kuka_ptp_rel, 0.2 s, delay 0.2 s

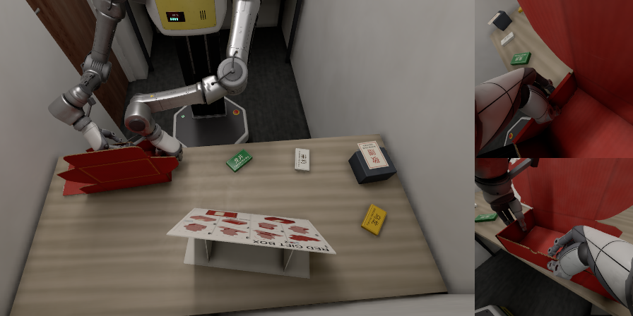R joints 5 33 4 117 63 -82 19, 526 -303 61, -19 53 -83, 97 21 -9, 0, tips 18 45 132, 29 59 134, 6 58 133, -11 57 130. L joints 68 2 -75 75 54 -105 159, 602 -126 43, 0 -26 -97, -26 -93 25, 6, tips 17 -39 133, 28 -64 135, 6 -58 132, -11 -61 131. Torso joints 730. Base. Camera 1085 110 899, -48 4 -88, 9 100 -1

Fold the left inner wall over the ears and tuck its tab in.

R: PTP_REL {A1 -0.85, A2 -2.85, A3 -3.35, A4 4.35, A5 -6.74, A6 -0.26, A7 5.94}
R: SET_index({index_x -0.2, index_y -2.8, index_z -1.8})
L: PTP_REL {A1 -1.18, A2 4.50, A3 -0.61, A4 5.66, A5 -0.21, A6 -0.17, A7 -0.84}
L: GRIP(0.4)
L: SET_thumb({thumb_x 0.0, thumb_y -0.9, thumb_z -1.0})
L: SET_index({index_x -0.2, index_y 1.4, index_z -1.0})
L: SET_middle({middle_x 0.1, middle_y 0.4, middle_z 1.0})
